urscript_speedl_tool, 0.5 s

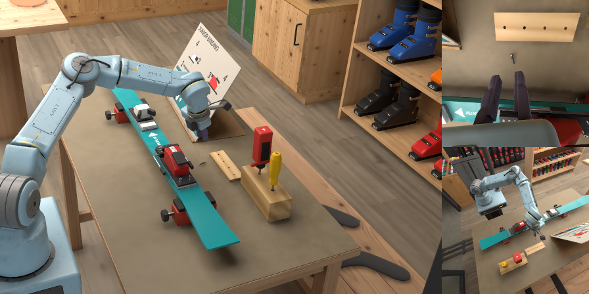R -5 957 1521, 20 97 16, 61 1 -79, 21. Base. Camera 1069, 3 55 84, 100 -5 0

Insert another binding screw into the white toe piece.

speedl(in_tool([-0.019, 0.000, 0.070, -0.01, -0.01, 0.00]), a=5)
rq_move(181)
set_base([0.000, 0.000, 0.000])
